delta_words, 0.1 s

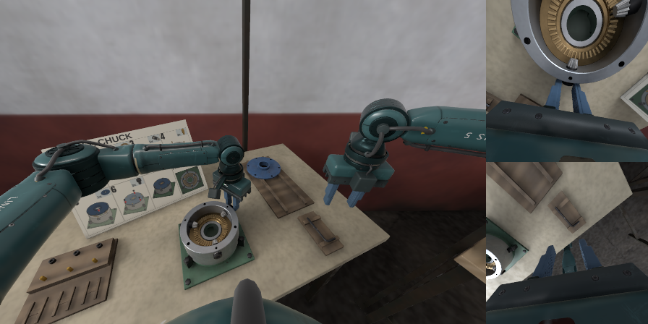R 240 321 269, 0 100 0, 99 0 -12, 46. L -34 433 347, 0 100 0, -78 0 62, 21. Base. Camera 522, 0 60 80, 100 0 0

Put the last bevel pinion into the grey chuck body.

R right 0 tipaway 0 L left 4 near 5 tipaway 0 close 21 B500500500
